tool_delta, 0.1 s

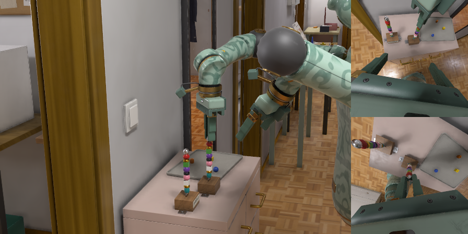R 90 446 1428, -1 100 0, -29 0 96, 15. L 199 394 1302, -43 83 37, 66 0 75, 110. Camera 617, -1 26 97, 100 2 0

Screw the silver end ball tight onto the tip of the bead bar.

R501499501501500553494 L500500500
